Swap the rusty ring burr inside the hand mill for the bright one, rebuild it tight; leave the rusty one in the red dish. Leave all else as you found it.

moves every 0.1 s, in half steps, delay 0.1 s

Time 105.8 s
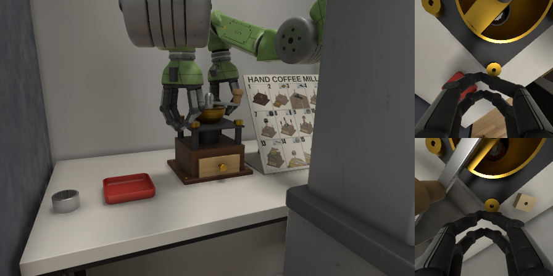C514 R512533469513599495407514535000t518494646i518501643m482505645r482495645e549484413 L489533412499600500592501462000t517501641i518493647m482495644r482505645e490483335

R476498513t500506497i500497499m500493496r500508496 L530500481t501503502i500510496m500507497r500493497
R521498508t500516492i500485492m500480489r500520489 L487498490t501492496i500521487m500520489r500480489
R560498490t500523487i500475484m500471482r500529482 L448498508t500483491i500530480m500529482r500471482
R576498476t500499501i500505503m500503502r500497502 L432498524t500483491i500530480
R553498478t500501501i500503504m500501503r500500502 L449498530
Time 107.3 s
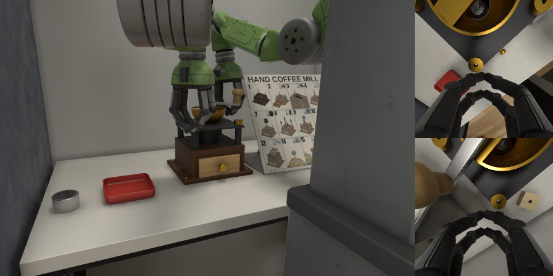C514 R519533469513599495407514535000t518494646i518507646m482507646r482494646e554487410 L488534411500600500592500462000t518506644i518496646m482495645r482505645e490482335

L483498520m500528483
L526498500i500529481
L556498481t500489495i500520488m500519490r500481490
L569500472t500496499i500511495m500509496r500490496
Rm500497499 L561500474t501504501i500502499m500501500r500499500
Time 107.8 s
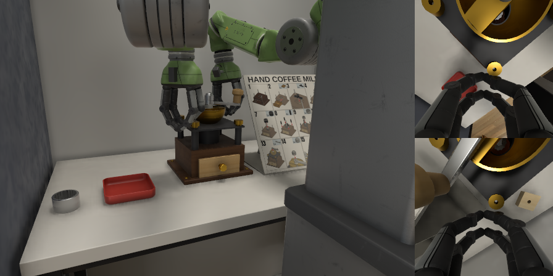C514 R518533468513599495407514534000t518494646i518507646m482507646r482494646e554487410 L489534412500600500592500462000t517505644i518495646m482495645r482505645e490483335

L527498483t501498498i500509495m500507496r500492496
L484500492t500488494i500521488m500520489r500480489
L444500510t500481490i500529480m500529482r500471481
L430500523i500529481
L450498516t500482491
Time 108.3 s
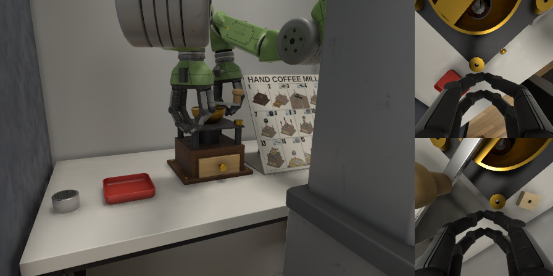C514 R518533469513599495407514535000t518494646i518507646m482507646r482494646e554486410 L487534411500600500592500462000t518506644i518496645m482495645r482505645e490482335

L481498505
Lt500483490m500527483r500472482
L504498498t500490494i500520488m500518489r500481489
Lt500497498i500510495m500509496r500491495
R501500498 Lt500503501i500501500m500499500r500500499
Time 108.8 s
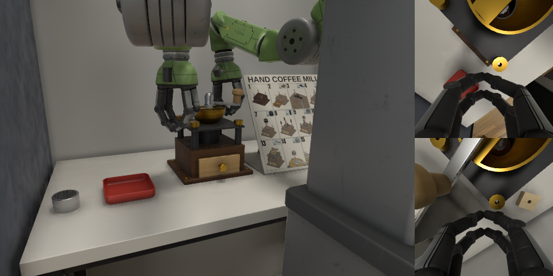C514 R518533468513599495407514535000t518494646i518507646m482507646r482494646e554487410 L483534412500600500592500462000t518506644i518496646m482495645r482505645e490482336

Li500501499
Lt500502500i500501499
hold
L504498498t500496498i500508496m500508496r500492497
Lt500487494i500519489m500519490r500481490
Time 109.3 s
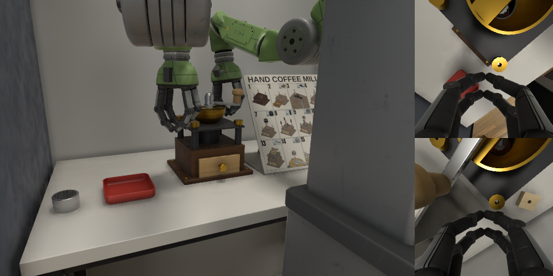C514 R518533469513599495407514535000t518494646i518507646m482507646r482494646e554487410 L483534412500600500592500462000t518509644i518496645m482493645r482506645e490482336

Lt500482490i500526482m500526483r500474483
L501500498t500489494i500516490m500517490r500484490
Lt500497498i500506497m500506497r500494497
Lt500503501i500498501m500498501r500502501
hold
Rt500502499 Lm500499500
Lt500497498i500505497m500505497r500495497
Lt500488494i500517490m500517490r500483490
Lt500481490i500527482m500526483r500474483
Lt500487493i500519488m500519489r500481489
Lt500495498i500509496m500509496r500491496
Lt500502501i500499501m500498501r500502501
Lt500503501i500498502m500497502r500503502
Li500498501
Lt500498499i500504498m500504498r500496498
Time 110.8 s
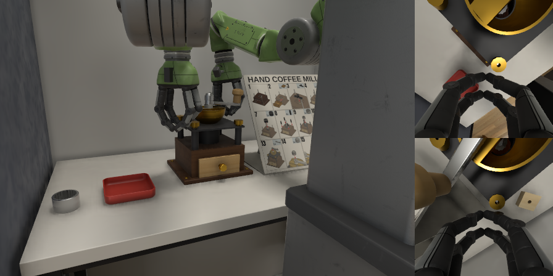C514 R518533468513599495407514535000t518493646i518506646m482507646r482494646e554487410 L483534412500600500592500462000t518510644i518496645m482493644r482506644e490482336

Lt500488494i500517490m500517490r500483490
Lt500481489i500526482m500526483r500474483
Rm500496499 Lt500486493i500519488m500519489r500481489
Lt500494497i500509495m500509496r500491496
Lt500501501i500499501m500499501r500501501
Lt500503501i500497502m500497502r500503502
Rt500503499 Li500497501m500497501r500503501
hold
Lt500492497i500511495m500511495r500489495
Lt500483492i500523486m500523487r500477487
Lt500481490i500526483m500526484r500474484
Lt500487494i500518489m500519490r500481490
Lt500495497i500509495m500509496r500491496
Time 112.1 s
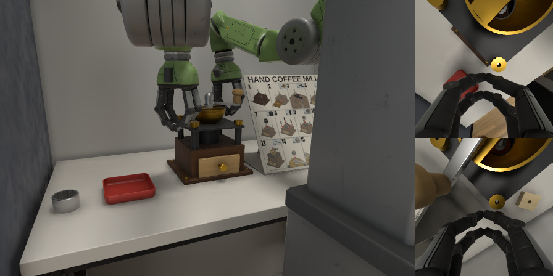C514 R518533469513599495407514535000t518493646i518506646m482507646r482494646e554487410 L483534412500600500592500462000t518510644i518495645m482492644r482507644e490482336

Lt500502501i500499501m500499501r500501501
Lt500503501i500497501m500497501r500503501
Li500498501m500498501
Li500501500m500501500r500499500
Lt500490495i500514493m500514493r500486493
Lt500484492i500522487m500522488r500478488
R493496503t500499499i500501499m500501499r500499499 L509496494t500491495i500513492m500513492r500486492
R482492510t500490500i500510500m500510500r500490500 L520492486t500506500i500494500m500495500r500505500
R475492510501500505500t500483500i500518501m500518501r500482501 L526492485t500518502i500477503m500479503r500521503
R476496504505500510500t500484500i500517501m500517501r500483501 L524494491t500519503i500474504m500477504r500523504
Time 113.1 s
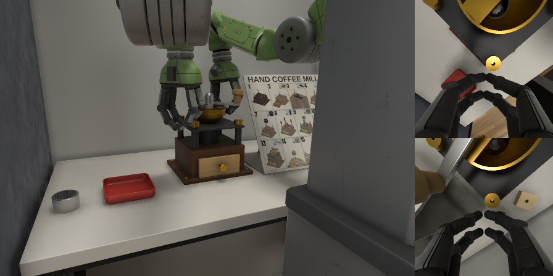C514 R515533470512599495407513535015t518484646i518515646m482515646r482485646e552485412 L486533411500600500592501462008t518515644i518491644m482489644r482511644e490482334

R484498492506500513500 L521498504t500513502i500481503m500483503r500517503
R489498479505500515500t500497500i500504500m500504500r500496500 L517498515t500504501i500492501m500494501r500507501
R493498473503500514500 L514498520t500499501i500499500r500501500
R496498472503500511500 L511498523m500501500r500499500
R496498479503510507500 L508500517500504500500i500501500
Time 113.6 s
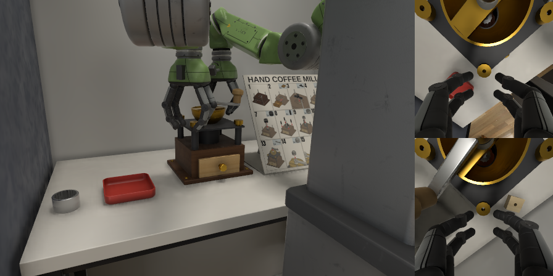C514 R512532466501600499406501535034t518475646i518525646m482525647r482475646e555490407 L490532414500600500592500462037t518526647i518473647m482473647r482527647e490482338

R499500486501522503500t500501500i500499500m500499500r500501500 L504500512500510500500t500499500i500502500m500502500
R501500491500520500500 L501498505501510498500r500499500
R502498497500510500500 L500498500t500499500r500499500
R501498498 Lr500499500
Lr500499500
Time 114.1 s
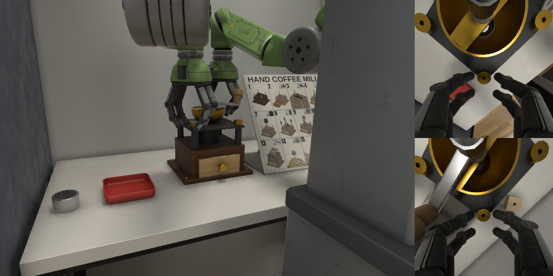C514 R511532465500600500411500545032t518476646i518524646m482524647r482476646e556491405 L491532416500600500590500457034t518525647i518475647m482475647r482525647e490482340

Ri500499500m500498500r500501500 Lt500498500i500503500m500502500r500498500
Rt500504500i500496500m500495500r500504500 Lt500495500i500506500m500505500r500495500
Ri500496500r500504500 Li500506500r500495500
Rt500504500i500496500m500495500r500504500 Lt500495500i500506500m500505500r500495500
Rt500504500i500496500m500496500r500504500 Lt500496500m500505500r500495500
Rt501500500i500499500m500499500r500501500 Lt500497499i500506498m500505499r500495499
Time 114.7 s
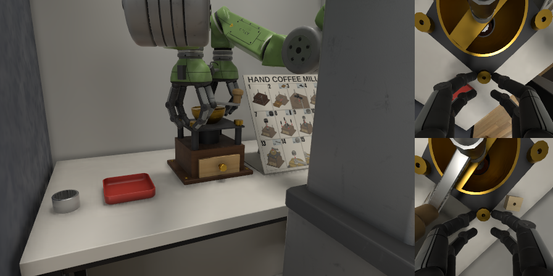C514 R511533465500600500411500545024t518480646i518520646m482519647r482480646e556491405 L491532416500600500590500457022t518519647i518481647m482480647r482520647e490482340

Rt500504499i500494498m500493498r500506498 Lt500493497i500513495m500510496r500489496
Rt500509497i500487495m500487495r500513495 Lt500488495i500519491m500515493r500484493
R501498498500498500500t500512495i500483493m500484493r500516493 L501500498500498500500i500518492
R497498498500470500500t500511496i500484494m500489495r500511496 L507500497500470500500t500487496i500520493m500509497r500491497
R491498499500434500500t500512496i500483494m500493498r500507498 L512498496500434500500i500519493r500495498
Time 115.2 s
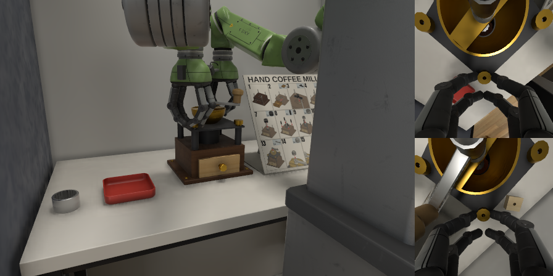C514 R511533465500600500410500543019t518482646i518517646m482506642r482493642e556491405 L491533416500600500591500459018t518518646i518483646m482493642r482506642e490482340

R488498500500410500500m500494498 L515498495500412500500
R487498499500402500500t500512496i500483494 L515498498500406500500t501490496i500517494m500503499r500497499
R486498496500402500500 L516498500500406500500t501492497i500513496m500499501r500501501
R487498494500406500500 L515498502500408500500t500494498i500510497m500496502r500503502
R491496495500434500500 L511496502500436500500t500496499i500508498m500495502r500505502
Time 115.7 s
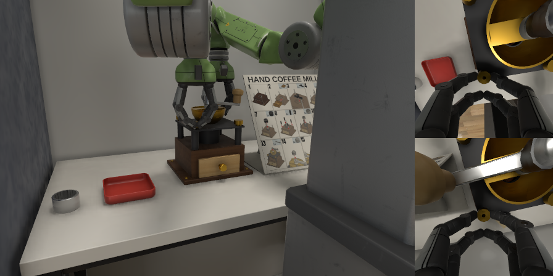C514 R508533465500600500406500466018t518483646i518517646m482506642r482494642e554488406 L494532416500600500594500535019t519517647i518482647m482493643r482507643e490486341

R498492496502470501500t500510496i500485494m500496498r500504498 L504492500500472500500t500497499i500507498m500495502r500505502
Ri500486495m500497499r500503499e500488500 Lt500498499i500506498m500495501r500505501
R501492498t500509497i500487495r500502499 L502496497m500496501r500504501
Rm500498499 Li500505499
Rt500508497i501487495 Lt500495498i500508497m500502499r500498499
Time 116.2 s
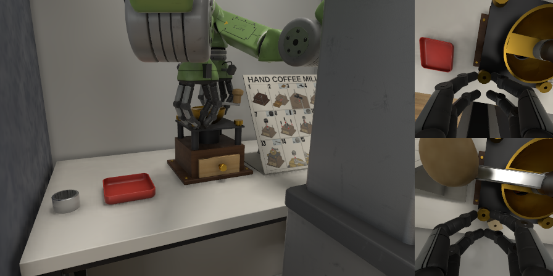C514 R507532464500600500415500447019t518482646i518517646m482506643r482493643e554487405 L495532416500600500585500553020t518518647i518482647m482486645r482514645e490486341

Ri501489496m500499500r500501500 Lt500491497i500514495m500508497r500493497
Rt500507497i501490496m500500501r500500501 Lt500487495i500520492m500513495r500487495
Ri501490497r500499501 Lr500489495
Rt500506498i501491497m500501500r500499500 Li500518493m500505498r500494498
Rt500505498i501493498m500501500r500499500 Lt500491497i500513495m500502499r500498499
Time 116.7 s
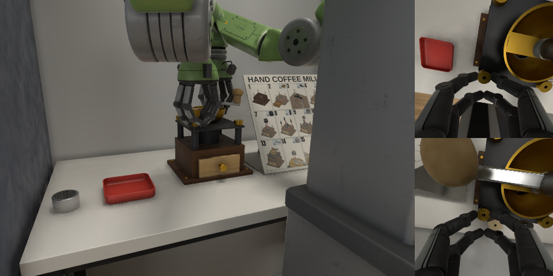C514 R507532464500600500415500447019t518482646i518518646m482507644r482492644e554487405 L495532416500600500585500553018t518517646i518483647m482494642r482506642e490486341

R501498498t500502499i500497499 L501500498t500496499i500506498m500501500r500499500
R501500498t500499500i500500499 L501502498t500501500i500499500m500499500r500501500
R501502498t500499500i500501500m500501500 L501504498t500501500
R501504498498502499500t500498500i500502500m500502500r500498500 L501504498500502500500t500502500i500499500m500498500r500502500
R505504499498530499500t500498500i500502500m500503500r500497500 L498502496500530500500t500502500i500499500m500498500r500502500
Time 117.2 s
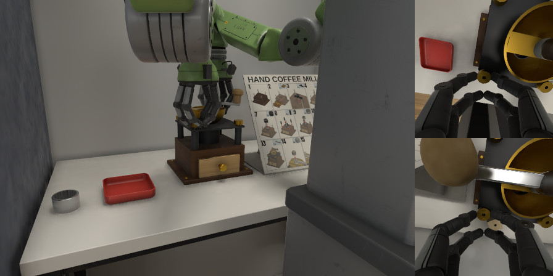C514 R507532464500600500415500447022t518481646i518519646m482508644r482491644e554487406 L495532416500600500585500553022t518519647i518481647m482492643r482507643e490487341

R511502502500568500500t500496500i500504500m500506501r500494501 L491500495500566500500t500504500i500496500m500495501r500505501
R515500502502592501500t500496500m500511502r500490502 L487500494500588500500i500495499m500490502r500511502
R517498499500598500500m500511502r500490502 L486498496502594501500m500489503r500512503
R516498496500596500500t500499500m500509502r500492502 L487500499502594501500i500499500m500490503
R515498495500594500500t500501500r500495501 L487498502500592500500r500506502
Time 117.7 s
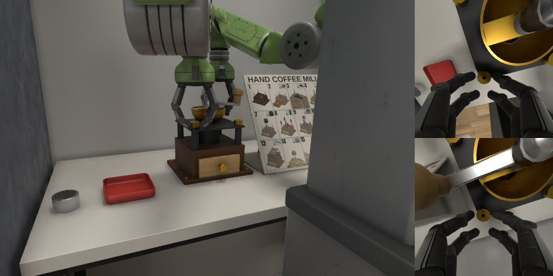C514 R510533465500600500400500509031t518476647i518523647m482519646r482481645e555490405 L492532416500600500600500492031t518523647i518476646m482482645r482519645e490483340

R512500496500566500500t500501500 L492498502500564500500
R507500497500530500500 L497498498500528500500
Rm500501500 L499500497m500499500
R501498498 Lm500499500r500501500
hold
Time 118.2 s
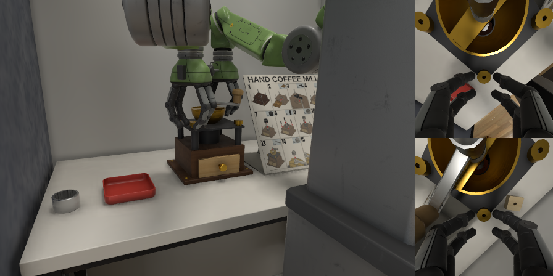C514 R512533464500600500411500546031t518477647i518523647m482523647r482477646e556491405 L491533416500600500590500457031t518523647i518477647m482477647r482523647e490482340

hold
Rt500504500i500496500m500496500r500504500 Lt500495500i500505500m500504500r500495500
Rt500505500i500495500m500495500 Li500506500m500505500
Rt500505500i500495500m500495500r500504500 Lt500495500i500506500m500505500r500495500
Rt500501500i500499500m500499500r500501500 Lt500498499i500503499r500497499
Rt500504498i500493497m500494498r500506498 Lt500493497i500510496m500508497r500492497
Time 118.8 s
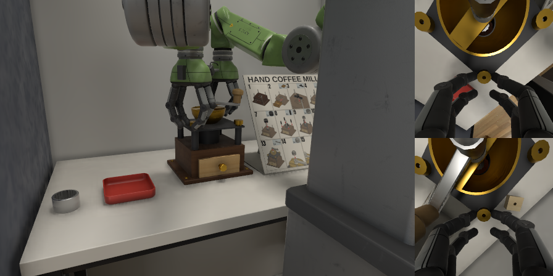C514 R512533464500600500411500546023t518481647i518520647m482519647r482481646e556491405 L491533416500600500590500457022t518519647i518481647m482482646r482518646e490482340

Rt500509496i500486494m500488495r500512495 Lt500489495i500516493m500514494r500486494
Rt500512495i500482493m500484493r500516494 Lt500487495i500518493m500515494r500485494
Rm500488495 Li500518493
R498496499500486500500t500512496i500482494m500493498 L504498498500488500500t500487496r500494498
R493496500500450500500 L509498496500452500500
